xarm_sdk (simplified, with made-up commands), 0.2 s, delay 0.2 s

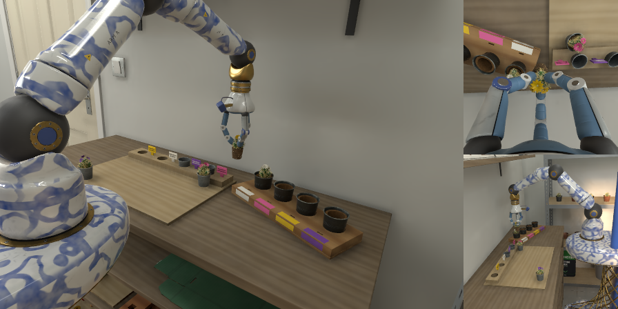R 591 -83 173, 0 -1 -100, 55 83 -1, 17, tips 0 -17 147, 12 7 146, -16 9 147. Base. Camera -167 -523 435, 81 49 -33, 53 -84 5
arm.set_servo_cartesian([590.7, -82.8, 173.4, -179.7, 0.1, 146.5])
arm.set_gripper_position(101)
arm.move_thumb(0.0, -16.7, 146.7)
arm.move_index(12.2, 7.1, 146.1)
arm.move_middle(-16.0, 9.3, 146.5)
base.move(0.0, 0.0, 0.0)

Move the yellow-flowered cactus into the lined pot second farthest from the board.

arm.set_servo_cartesian([577.1, -180.7, 174.3, -179.5, 0.0, 144.4])
arm.set_gripper_position(14)
arm.move_thumb(0.0, -12.3, 145.0)
arm.move_index(8.0, 4.4, 143.7)
arm.move_middle(-11.4, 5.4, 144.3)
base.move(0.0, 0.1, 0.0)
